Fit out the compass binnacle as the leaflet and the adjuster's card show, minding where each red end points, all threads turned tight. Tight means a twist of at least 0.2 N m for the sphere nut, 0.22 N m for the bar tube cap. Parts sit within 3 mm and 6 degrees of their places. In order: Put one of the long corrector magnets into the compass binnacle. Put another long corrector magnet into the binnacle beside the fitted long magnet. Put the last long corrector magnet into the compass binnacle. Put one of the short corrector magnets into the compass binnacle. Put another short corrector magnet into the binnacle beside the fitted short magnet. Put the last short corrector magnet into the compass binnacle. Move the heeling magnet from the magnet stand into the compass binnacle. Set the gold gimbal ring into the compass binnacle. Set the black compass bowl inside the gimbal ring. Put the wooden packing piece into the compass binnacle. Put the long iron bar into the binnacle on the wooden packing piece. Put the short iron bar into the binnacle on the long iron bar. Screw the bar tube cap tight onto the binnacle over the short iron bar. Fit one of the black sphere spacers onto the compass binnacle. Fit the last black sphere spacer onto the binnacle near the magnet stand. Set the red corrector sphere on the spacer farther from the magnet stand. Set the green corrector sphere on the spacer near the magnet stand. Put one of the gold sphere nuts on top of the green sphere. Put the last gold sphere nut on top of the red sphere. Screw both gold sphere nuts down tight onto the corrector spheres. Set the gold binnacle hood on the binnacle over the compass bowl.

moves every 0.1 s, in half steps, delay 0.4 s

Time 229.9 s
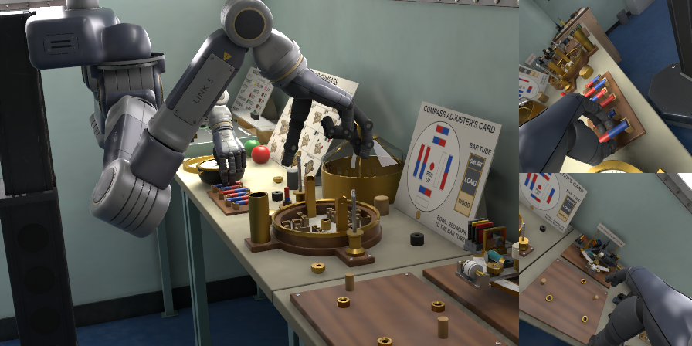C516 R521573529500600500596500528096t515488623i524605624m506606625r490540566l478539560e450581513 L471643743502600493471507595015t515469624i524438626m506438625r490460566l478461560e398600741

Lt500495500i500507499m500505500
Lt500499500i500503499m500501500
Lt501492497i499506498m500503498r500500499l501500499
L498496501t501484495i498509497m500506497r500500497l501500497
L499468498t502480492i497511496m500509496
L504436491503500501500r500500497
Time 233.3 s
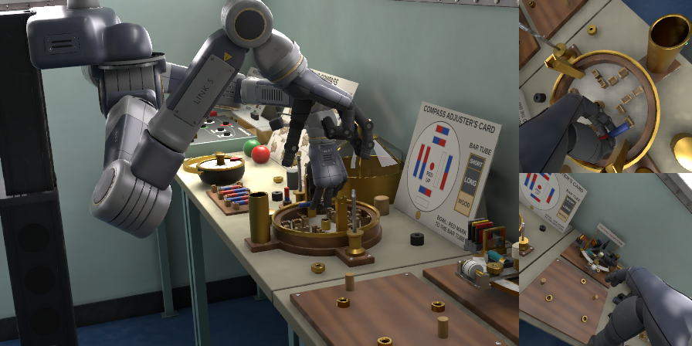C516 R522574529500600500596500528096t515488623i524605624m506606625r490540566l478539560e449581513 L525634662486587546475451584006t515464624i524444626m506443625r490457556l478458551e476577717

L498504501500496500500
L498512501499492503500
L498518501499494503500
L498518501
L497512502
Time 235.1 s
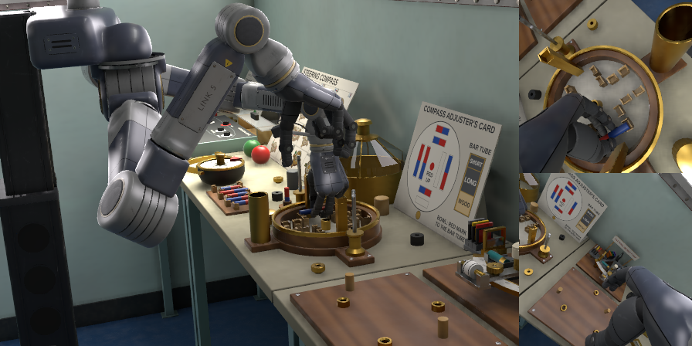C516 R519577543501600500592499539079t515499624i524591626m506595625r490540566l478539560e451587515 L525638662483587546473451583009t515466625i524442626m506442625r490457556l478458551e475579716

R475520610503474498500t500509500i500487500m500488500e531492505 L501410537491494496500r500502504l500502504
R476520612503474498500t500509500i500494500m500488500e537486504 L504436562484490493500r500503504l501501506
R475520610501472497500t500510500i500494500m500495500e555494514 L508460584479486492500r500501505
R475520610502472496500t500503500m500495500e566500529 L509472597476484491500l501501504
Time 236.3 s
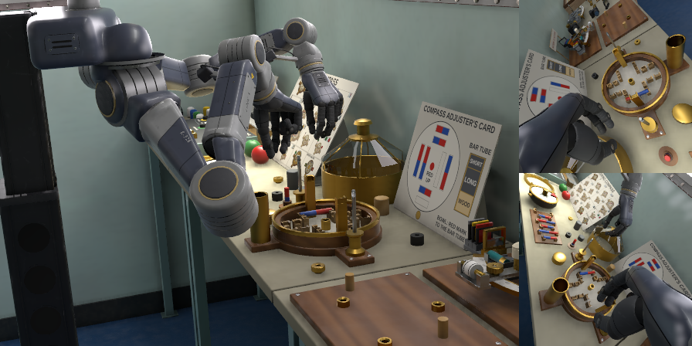C516 R503592620503600506547493588015t515531624i524561625m506562625r490540566l479539559e484589531 L530600697492599513449485585016t515469625i524438625m506438625r490460566l478461559e456571742

R479528606504474500500t499495502r500500502e537504583 L498504504499498498500
R478530604503474498500e530504582
R478532604503474498500e524504583
R479534606504474500500e517504583
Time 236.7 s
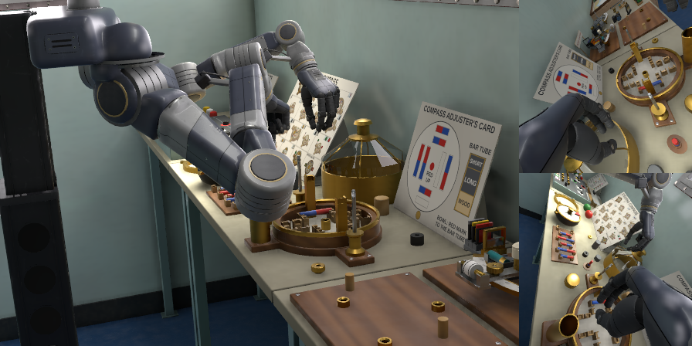C516 R498597644503600509528491596007t516536623i523559624m506559624r490540564l479539558e499589549 L532601712499600500441500581016t515469625i524438625m506438625r490460566l478461559e448576746

R480536604504474500500e510504580
R481540602504474500500e503506580
R482546599504474500500e496508579
R483554596504476500500e489508576
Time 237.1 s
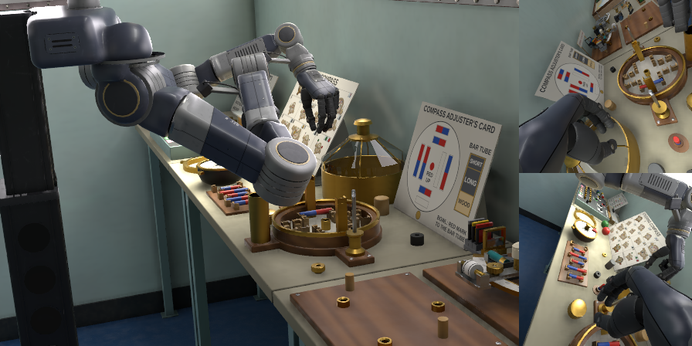C516 R493604668501599511508489599016t515531625i524562625m506562625r490540566l479539560e506589568 L532602713500600500441500580016t515469625i524438625m506438625r490460566l478461559e447577746

R484560591504478500500e484510572
R488570577504480500500e478516562
R492576561504486500500e475520548
R497568534504492500500e479522527
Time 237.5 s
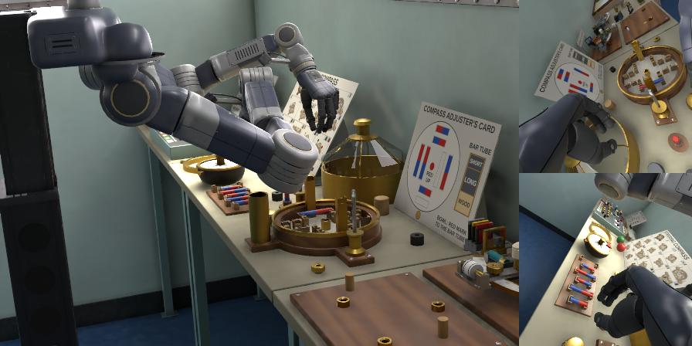C516 R488614692498599512487487598016t515531625i524562625m506562625r490540566l479539560e508590587 L532602713500600500441500581016t515469625i524438625m506438625r490460566l478461559e447577746

R501552513503496501500
R504528500
hold
hold
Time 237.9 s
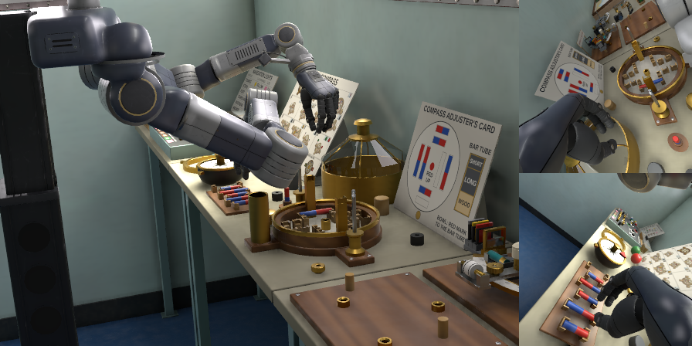C516 R484629710496599514472486595016t515531625i524562625m506562625r490540566l479539560e503593602 L532602713500600500441500581016t515469625i524438625m506438625r490460566l478461559e447577746

R499498498 L499498498
R499500498
R501510497
R503522494
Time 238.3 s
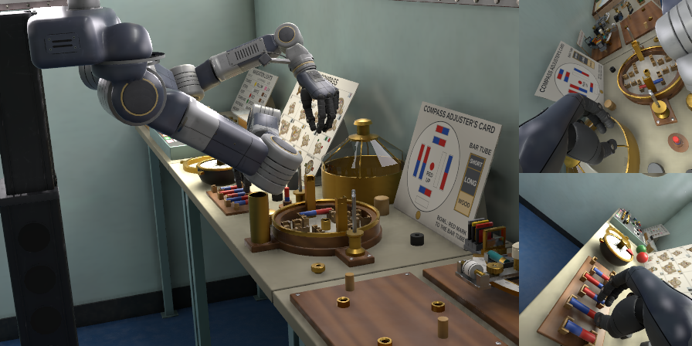C516 R484636712495599515470485594016t515531625i524562625m506562625r490540566l479539560e501595603 L532602713500600500441500581016t515469625i524438625m506438625r490460566l478461559e447577746

R501528495
R500526496
R498516497
hold
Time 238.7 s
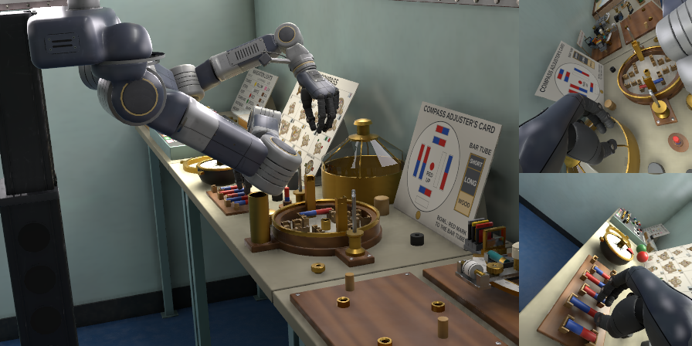C516 R485637712495599515471485594016t515531625i524562625m506562625r490540566l479539560e501596603 L532602713500600500441500581016t515469625i524438625m506438625r490460566l478461559e447577746

R499500498
hold
hold
hold
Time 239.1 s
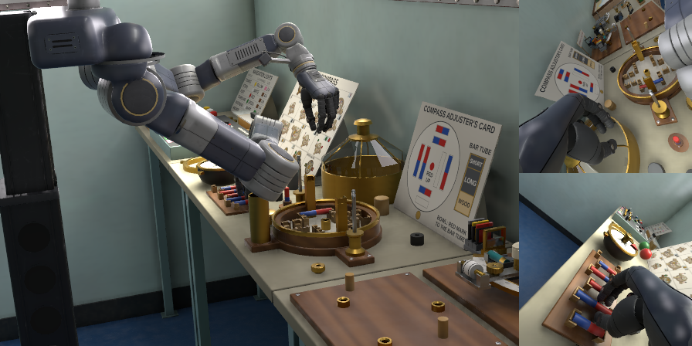C516 R485643711495599515471485594015t515532624i524562625m506562625r490540566l479539560e499598602 L532602713500600500441500581016t515469625i524438625m506438625r490460566l478461559e447577746

R498498497
R500496496
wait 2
R498498497
hold
Rt500505500i500496500m500496500
R499500498
Rt500505500i500496500m500496500
R496500498t499500500i500497500m500501500
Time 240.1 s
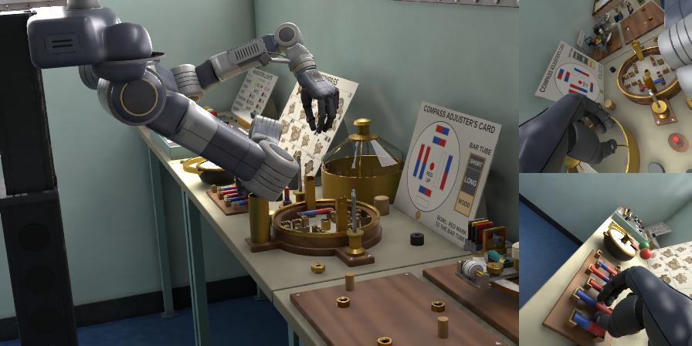C516 R485643711495599515471484594015t515532624i524562625m506562625r490540566l479539560e499598602 L532602713500600500441500581016t515469625i524438625m506438625r490460566l478461559e447577746

Rt500508497i499497499m500497499l500500499
Rt501515494i499494497m500494497r500500497l501500497
R500482496t503521492i498491496m500491496
R503450494t503519493r500500497
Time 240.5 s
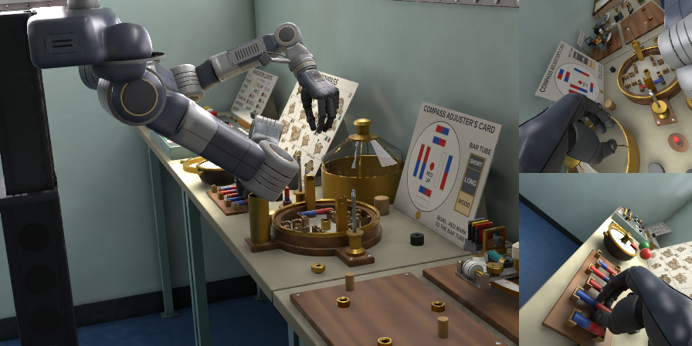C516 R485643711495599515471484594009t515535625i524559625m506559625r490540566l479539560e499599602 L532602713500600500441500581016t515469625i524438625m506438625r490460566l478461559e447577746

R516422479502502499500r500500497l501500497e526470485
R533408457503502501500m499491496e532466465
R549408438503500501500r500500497
R558418426504500502500r500500497l500500498
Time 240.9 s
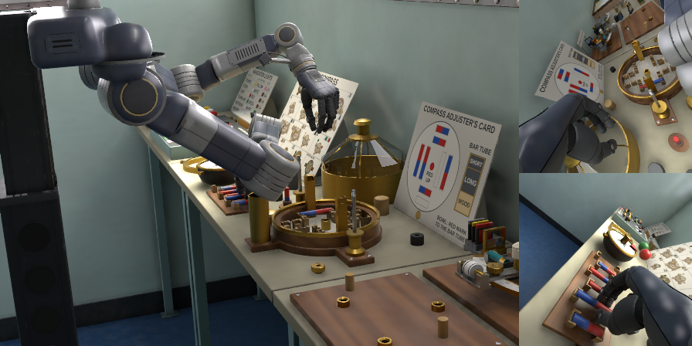C516 R485642711495599515471485594006t515537624i524559625m506559625r490540564l479539558e499598602 L532602713500600500441500581016t515469625i524438625m506438625r490460566l478461559e447577746

R565430417504500502500
R570438414505500501500r500501497l500501498e512486430
R573446411
R575454407504500502500
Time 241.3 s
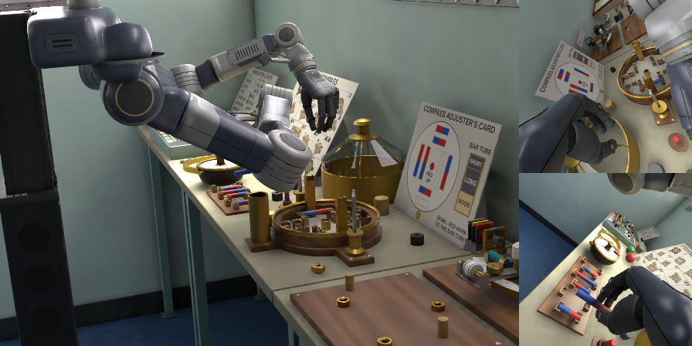C516 R494621701495598517471483594006t515537624i523559625m506558625r490540560l479539555e505592594 L532602713500600500441500581016t515469625i524438625m506438625r490460566l478461559e447577746

R577470406505498501500r500501499l500501499
R577494406505500501500e487506443
R568524415504500502500e480514451
R555558432r499501499l500501499e475526466
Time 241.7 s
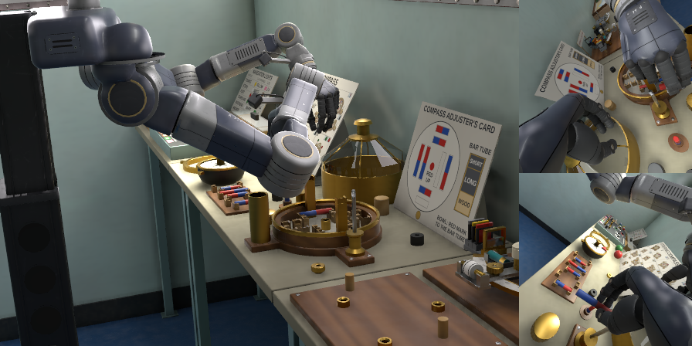C516 R509608682494598520472479594006t515537624i523559625m506558625r490540557l479540552e508590579 L532602713500600500441500581016t515469625i524438625m506438625r490460566l478461559e447577746

R539584452501500502500e470538481
R524598470e468542493
R511592484r500502500e472534500
R503572494e481524504
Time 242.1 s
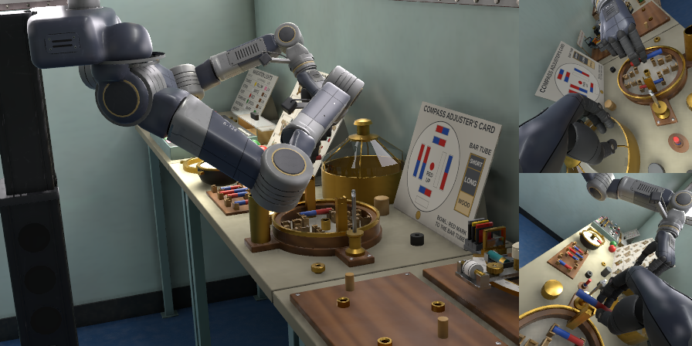C516 R524608665493597524472475593006t515537624i523559625m506558625r490541557l478541552e504592565 L532602712500600500441500581016t515469625i524438625m506438625r490460566l478461559e447577746

R499544498e489516504
R499518498e497506502
hold
hold
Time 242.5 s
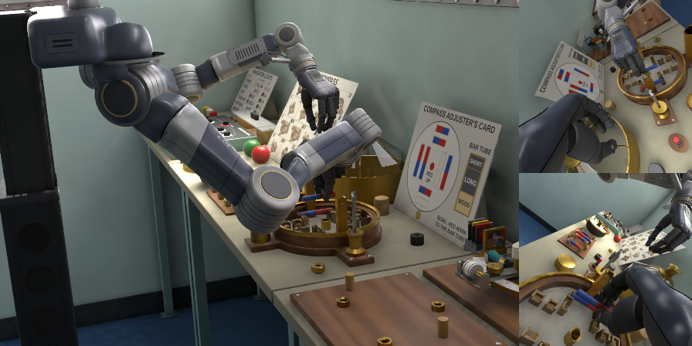C516 R530630657492597525472474593006t515537624i523559625m506558625r490543556l478542551e497600563 L532602712500600500441500581016t515469625i524438625m506438625r490460566l478461559e447577746

R497496499
R497500499500498500500
R498508501500496500500
R498514501500496500500
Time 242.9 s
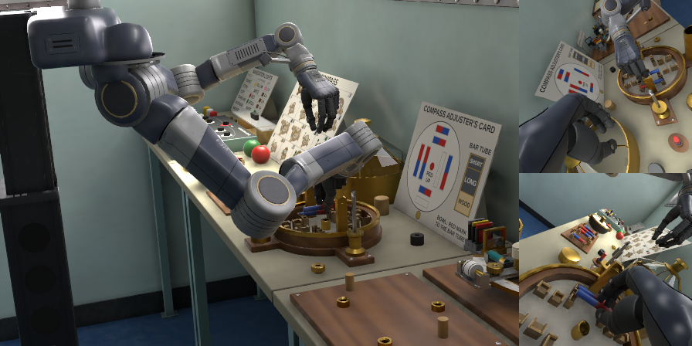C516 R530634657492597524472474593006t515537624i523559625m506558625r490543556l478542551e496603563 L532602712500600500441500581016t515469625i524438625m506438625r490460566l478461559e447577746

R498520501
R499516498
hold
hold
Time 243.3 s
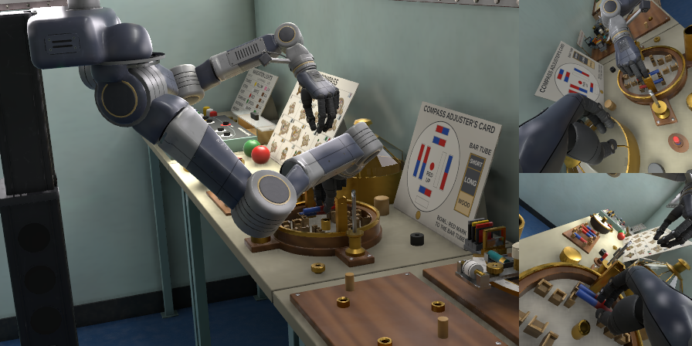C516 R530636657492597524471475592006t515537624i523559625m506558625r490543556l478542551e496603564 L532602712500600500441500581016t515469625i524438625m506438625r490460566l478461559e447577746

hold
hold
hold
R497498499
hold
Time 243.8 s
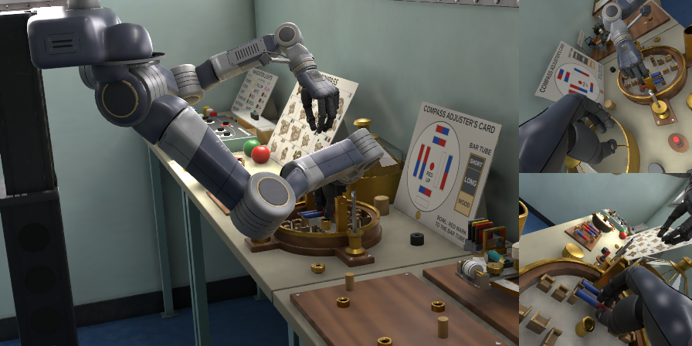C516 R530638657492597524470475592006t515537624i523559625m506558625r490543556l478542551e496604564 L532602712500600500441500581016t515469625i524438625m506438625r490460566l478461559e447577746

hold
R497498499t501513495i499493498m500493497
Rt500505499i500498499m500498499
Rt500499500i500501500m500501500
R499492498t500498500i500502500m500502500
R497466499t500498500i500503500m500502500
R497434502i500502500
R494404506t500497500i500501500r500500503l500499501e530460496
R485384514m500501500r500498506l501498505e538448501
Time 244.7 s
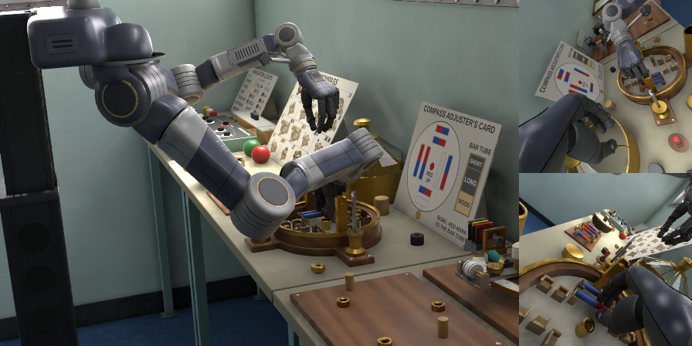C516 R530638658492597524470475592008t515536624i524559625m506559625r490543556l478542551e496604565 L532602712500600500441500581016t515469625i524438625m506438625r490460566l478461559e447577746

R473384530r500499504l500498504e539448514
R461400548497500499500t500499500r500498505l501498504e538452529
R446438569r500498503l500499504e533464543
R432476585496500498500r500498503
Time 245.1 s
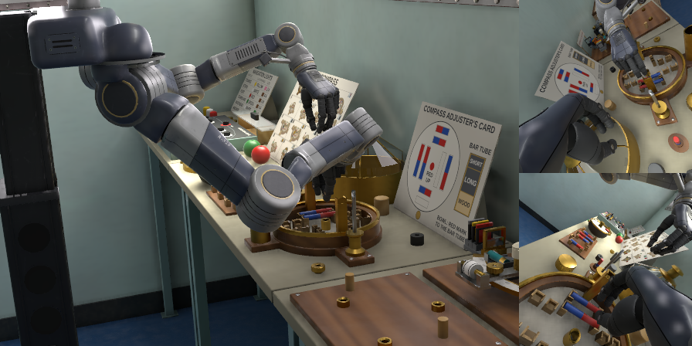C516 R530625658492597524470475592012t515534624i524562625m506561625r490543557l478542551e499599564 L532602712500600500441500581016t515469625i524438625m506438625r490460566l478461559e447577746

R427510592495500499500r500500502l500501503
R426530595495500499500r500500502l501500502
R426540595496502498500e502500573
R425542593496502498500e498496575
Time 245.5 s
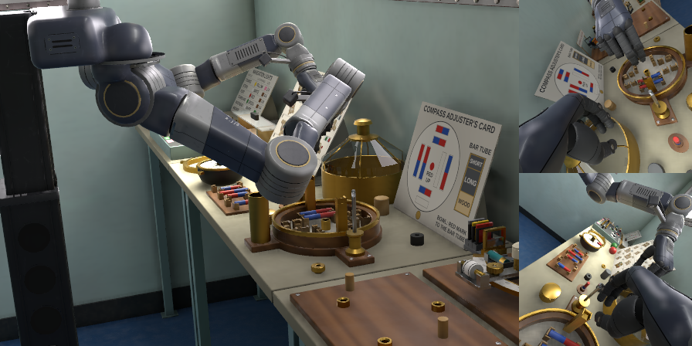C516 R522604669492597522470476592014t515532624i524562625m507562625r490541563l479539556e507589569 L532602712500600500441500581016t515469625i524438625m506438625r490460566l478461559e447577746

R427542592496502498500e492498581
R427544592496500498500e485498588
R428548591496500498500e476500589
R429554588498502497500e469502588
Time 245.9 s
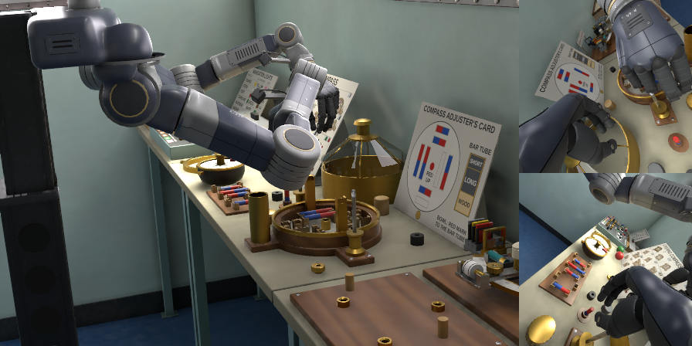C516 R508608687493598518470481593014t515532624i524562625m507562625r490540565l479539559e509587585 L532602713500600500441500581016t515469625i524438625m506438625r490460566l478461559e447577746

R436560580498502497500e465504581
R446562569498500497500e459506573
R464558545499500498500e466512548
R482550520
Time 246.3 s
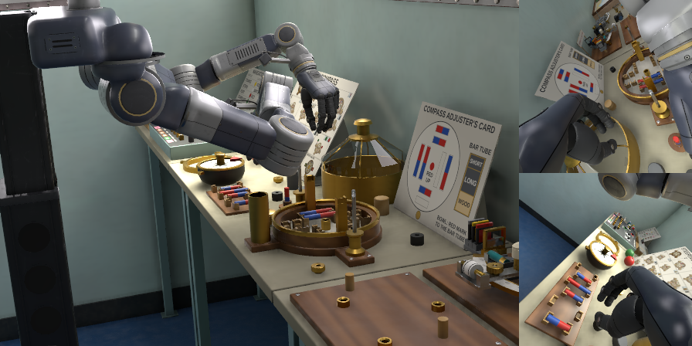C516 R490619711495599514470485594014t515532624i524562625m507562625r490540566l479539560e506586604 L532602713500600500441500581016t515469625i524438625m506438625r490460566l478461559e447577746

R496530505
R499510498
hold
hold
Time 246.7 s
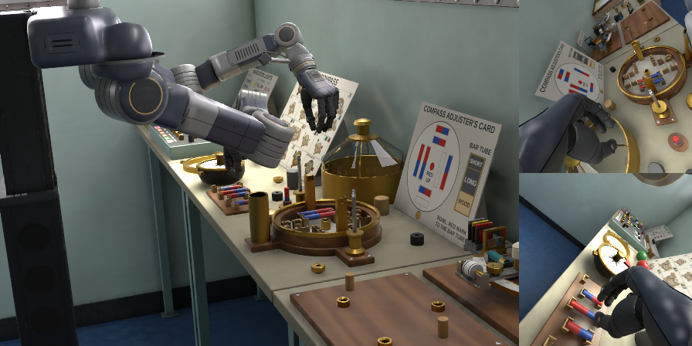C516 R478632726496599511470488595014t515532624i524562625m507562625r490540566l479539560e498587619 L532602713500600500441500581016t515469625i524438625m506438625r490460566l478461559e447577746

R501508495
R502520492
R502528492
R499526494
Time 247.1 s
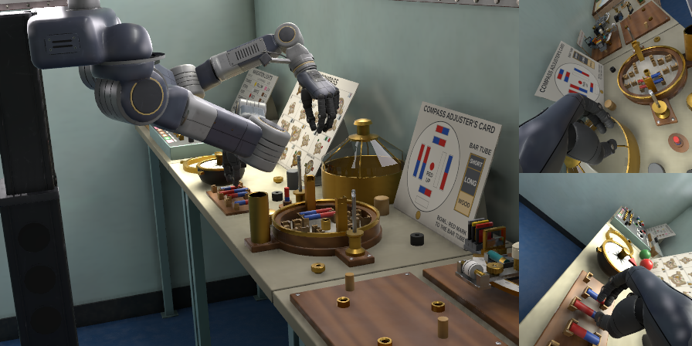C516 R477637727497599512470488595014t515532624i524562625m507562625r490540566l479539560e497589620 L532602712500600500441500581016t515469625i524438625m506438625r490460566l478461559e447577746

R496514498
hold
R499500498
hold
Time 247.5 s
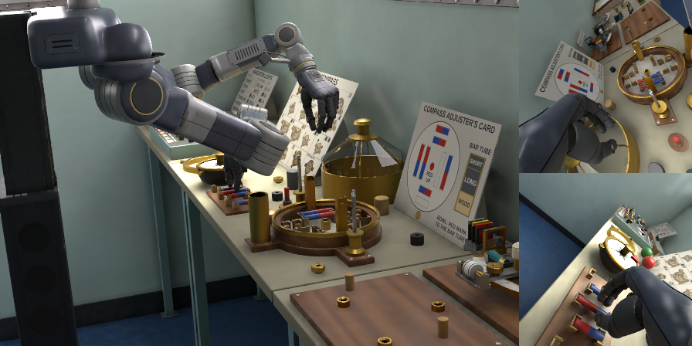C516 R478640727497599512470488595014t515532624i524562625m507562625r490540566l479539560e496591619 L532602713500600500441500581016t515469625i524438625m506438625r490460566l478461559e447577746

Rt500503500i500497500m500496500
Rt500504500
R498500497t500504500i500496500m500496500
Rt500502500i500496500
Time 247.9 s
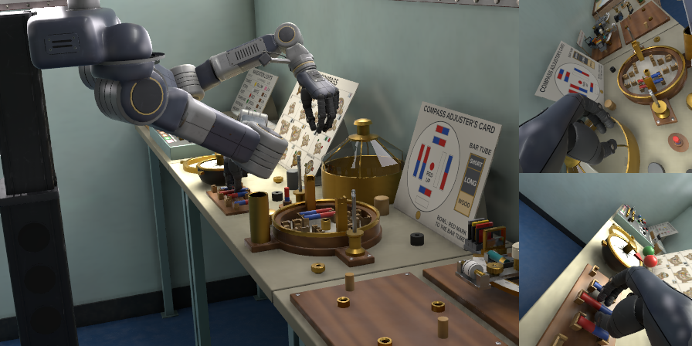C516 R478643727497599512470488595014t515532624i524562625m507562625r490540566l479539560e495592619 L532602713500600500441500581016t515469625i524438625m506438625r490460566l478461559e447577746

Rt500501500i500501500m500499500
Rt501508498i499498499m499496499r500500499l500501499
R500496496t502516495i499494498m499493497r500500497l500500497
R502470492497502499500t502520492i498491496m499491495
R508440482t502518493m500490495r500500497l501500497
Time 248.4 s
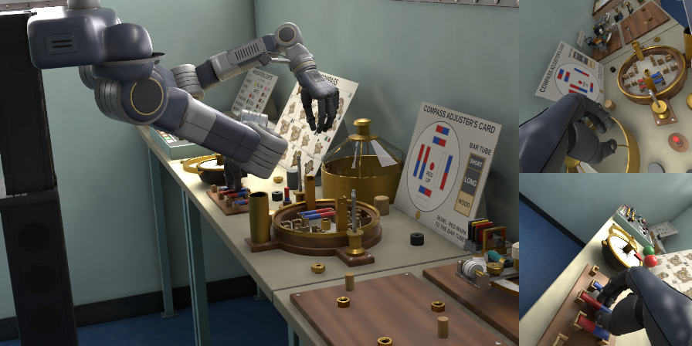C516 R478643727497599512470488595009t515534625i524558626m507559625r490540566l479539560e495592619 L532602713500600500441500581016t515469625i524438625m506438625r490460566l478461559e447577746

R526426457494500497500t502518493i498490496m500489495r500500497l501501497e536464474
R540426430486500496500i499490497e544460460
R551436414484500496500r500500497l500500498e543464451
R556450406483500494500r500500497l500500498e537472445
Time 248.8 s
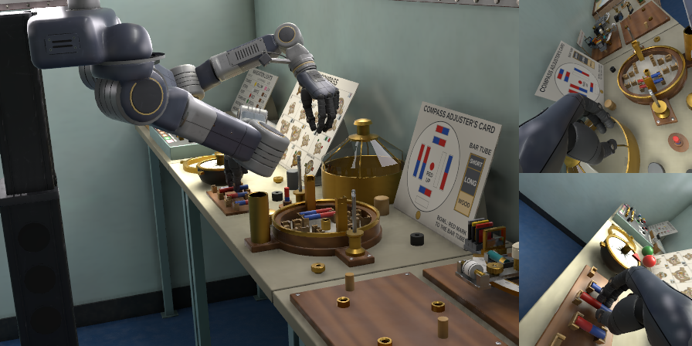C516 R478639726497599511471489595006t515537624i523558625m506558625r490540563l479539557e496591619 L532602713500600500441500581016t515469625i524438625m506438625r490460566l478461559e447577746

R557460404481500495500e532474444
R557464404481500495500e528472446
R559468403481498495500r500501498l500501498e525472444
R559472400480498493500e520474444
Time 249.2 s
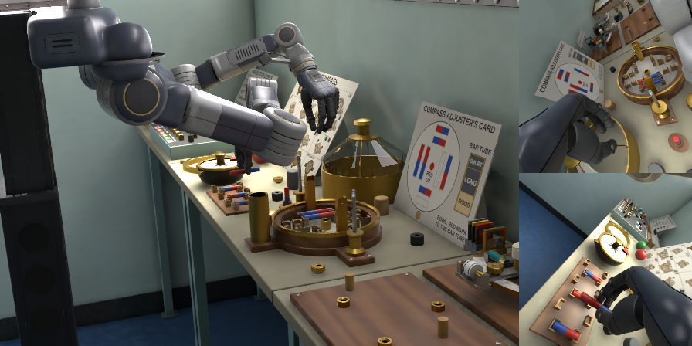C516 R488624710500600501471499596006t515537624i524558625m507558625r490540560l479540554e505584610 L532602713500600500441500581016t515469625i524438625m506438625r490460566l478461559e447577746

R559476400478500494500e517474446
R560478402479500496500r499501499l500501499e514472445
R562482401481500495500
R561488399480500493500
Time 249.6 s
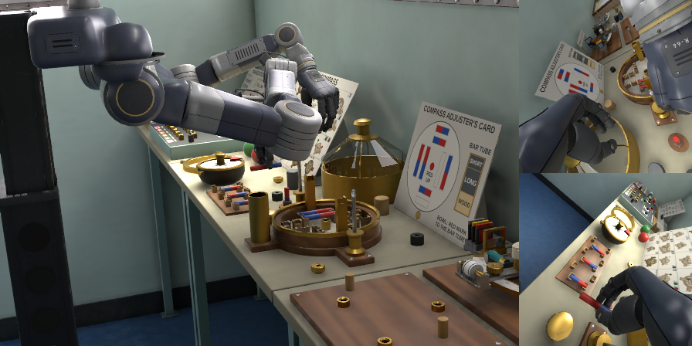C516 R501617688504599488471513595006t515537624i524558625m507558625r490541557l479540552e511578597 L532602713500600500441500581016t515469625i524438625m506438625r490460566l478461559e447577746

R559496400480500493500r500502499
R559506400481500495500e500484444
R557524404481500495500e496490446
R555542412483500494500e492504456
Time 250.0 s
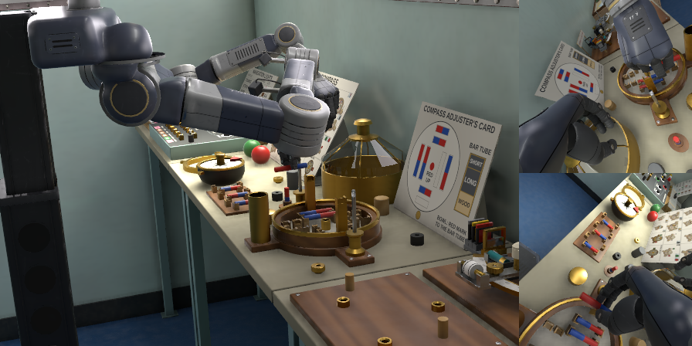C516 R515613666509596473473528592006t515537624i524558625m507558625r490541556l478541551e514573584 L532602713500600500441500581016t515469625i524438625m506438625r490460566l478461559e447577746

R543564431485500495500e489520469
R529578450489500497500e489528481
R514570473495500499500e490528492
R504554491e493524500
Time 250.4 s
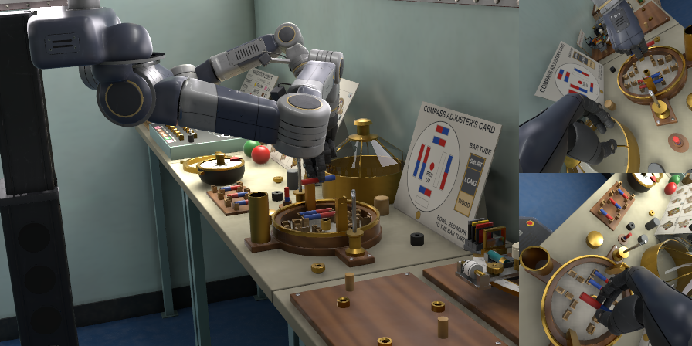C516 R529616644512591460474542587006t515537624i524558625m507558625r490543555l478542551e514571571 L532602712500600500441500581016t515469625i524438625m506438625r490460566l478461559e447577746

R499528498
hold
R497498499
hold
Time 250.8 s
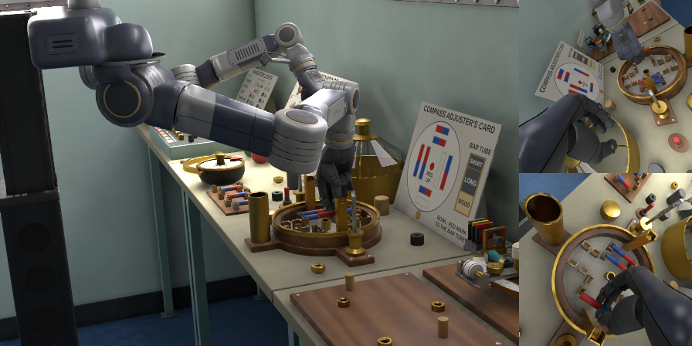C516 R535630635514588454475548584006t515537624i524558625m507558625r490543555l478542551e511576565 L532602712500600500441500581016t515469625i524438625m506438625r490460566l478461559e447577746

R499500498
R499506503498500504500
R500512504497500506500
R499518505499500505500
R498520501
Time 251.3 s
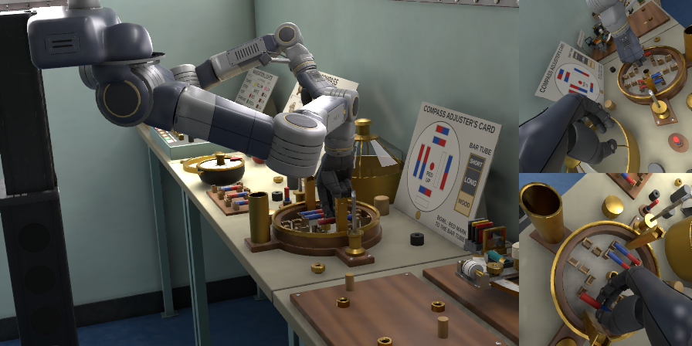C516 R535634635514588454475548584006t515537624i524558625m507558625r490543555l478542551e511578565 L532602712500600500441500581016t515469625i524438625m506438625r490460566l478461559e447577746

R497514499
hold
hold
hold
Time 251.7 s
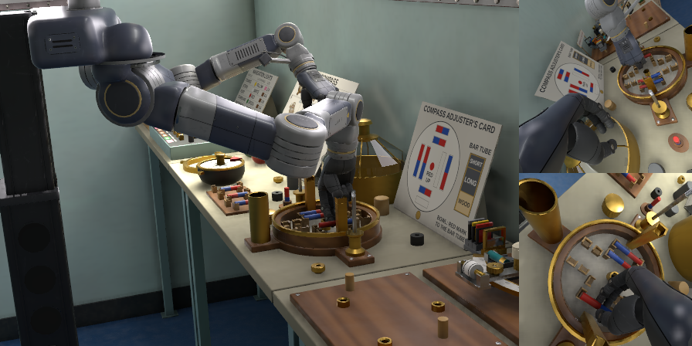C516 R535636635511587452474549583006t515537624i524558625m507558625r490543555l478542551e511579568 L532602712500600500441500581016t515469625i524438625m506438625r490460566l478461559e447577746

R499496498t501509497i499495499m499495498
Rt499500500i500499500m500499500
Rt500498500i500501500m500501500
R497492499t500498500i500503500m500503500
R496466500t500498500
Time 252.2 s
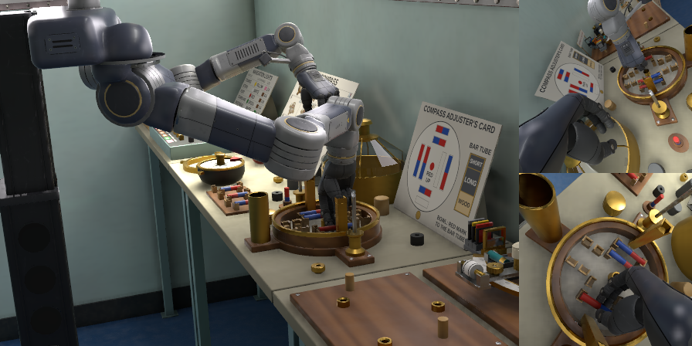C516 R535639636511587452473549583006t515537624i524558625m507558625r490543555l478542551e511580568 L532602712500600500441500581016t515469625i524438625m506438625r490460566l478461559e447577746

R494436506503500501500
R483416522505500501500m500502500r500498502l500499502e513464511
R467410543508500502500t500499500r500499503l500499503e515462521
R451424566514500504500t500499500i500501500r500498507l501498506e512476537
